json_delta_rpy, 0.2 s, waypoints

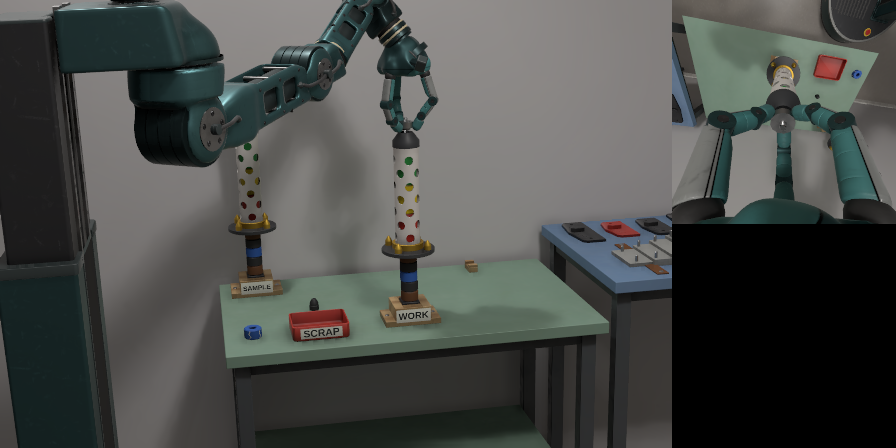R 482 451 394, 0 0 -100, -94 34 0, 23, tips 0 -21 152, 17 10 152, -17 10 151. Base. Camera 130 -1428 721, 11 96 -26, 99 -12 -4

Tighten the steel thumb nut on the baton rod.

{"arm": {"position": {"x": 0.5, "y": -0.2, "z": 0.6}, "rotation": {"roll": 0.2, "pitch": -0.1, "yaw": -0.8}, "grip": 0.19, "thumb": {"thumb_x": 0.0, "thumb_y": -2.7, "thumb_z": -0.1}, "index": {"index_x": 2.5, "index_y": 1.6, "index_z": 0.0}, "middle": {"middle_x": -2.1, "middle_y": 1.6, "middle_z": 0.1}}, "base": {"forward": -0.2, "left": 0.0, "turn_left": 0.0}}
